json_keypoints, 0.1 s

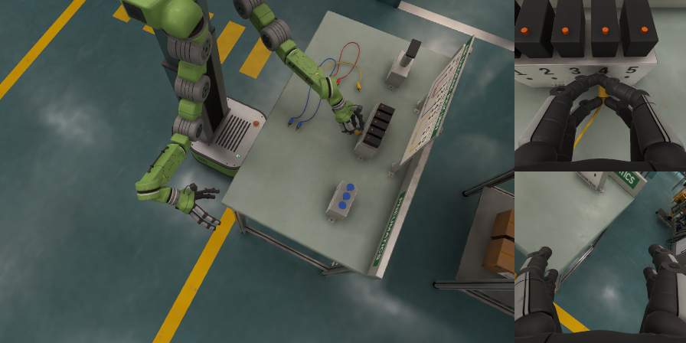R 343 -590 131, 81 24 -53, 50 -75 42, 126, tips 18 -74 147, 18 74 147, -18 74 147, -18 -74 147. L 699 -2 67, 71 -3 -71, -4 -100 0, 0, tips 18 2 146, 18 -6 148, -18 -4 146, -18 14 146. Base. Camera 615 -755 1361, -15 28 -95, 89 46 -1
{"right": {"points": [245.6, -618.7, 194.8, 306.0, -534.7, 99.7, 379.7, -644.5, 161.8], "thumb": [18.4, -73.8, 146.7], "index": [18.4, 73.6, 146.7], "middle": [-18.4, 73.6, 146.7], "ring": [-18.4, -73.7, 146.7]}, "left": {"points": [613.9, 1.6, 151.8, 698.1, -12.0, 66.8, 699.0, 8.0, 66.9], "thumb": [18.4, 2.1, 146.5], "index": [18.4, -6.3, 148.1], "middle": [-18.4, -3.5, 146.2], "ring": [-18.4, 14.1, 146.3]}, "base": [0.0, 0.0, 0.000]}

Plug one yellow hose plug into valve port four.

{"right": {"points": [244.8, -618.7, 194.9, 305.3, -534.6, 100.0, 378.9, -644.5, 162.0]}, "left": {"points": [604.4, -0.8, 143.7, 699.3, -11.9, 70.5, 699.7, 8.1, 70.6], "thumb": [18.4, -34.8, 116.9], "index": [18.4, 45.6, 99.6], "middle": [-18.4, 42.1, 102.6], "ring": [-18.4, -35.1, 106.6]}, "base": [-0.1, 0.1, 0.000]}
